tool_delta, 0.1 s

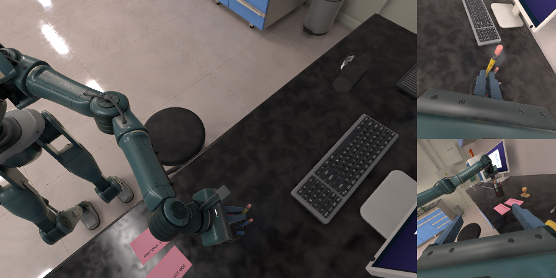R -517 541 -24, 93 14 33, 30 19 -93, 110. L 59 601 94, 69 70 15, 24 -3 -97, 6. Camera 776, -3 89 45, 100 3 0

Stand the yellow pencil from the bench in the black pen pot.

R500500500 L492501508500500500494
